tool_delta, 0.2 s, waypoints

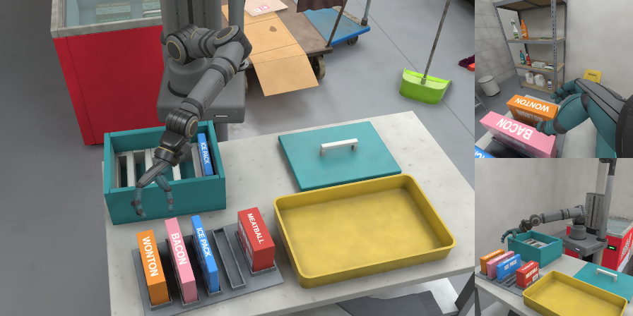R -192 905 736, 23 69 -69, -95 1 -30, 50, tips 12 8 105, 18 71 105, 4 71 105. Base. Camera 1072, 0 71 71, 100 0 0

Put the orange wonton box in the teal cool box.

R516529536500502499501t500500500i500500500m500500500 B500500500
